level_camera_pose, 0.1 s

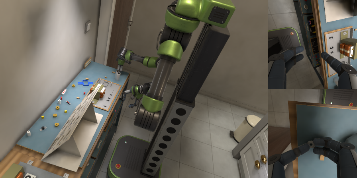R 80 986 1442, 0 100 0, -8 0 -100, 7, tips 0 -15 129, 12 10 130, -12 8 131. L 147 879 944, -33 94 8, -81 -33 48, 43, tips 0 30 145, 12 -30 147, -12 -30 147. Base. Camera 1021, 13 62 77, 98 -21 0
R520746610500600500492500400007t500500500i500500500m500500500 L537720486467594508419467548043t500500500i500500500m500500500 B500500500

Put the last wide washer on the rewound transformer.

R519735608500600500496500400000t500503498i500497498m500497499 Li500499500
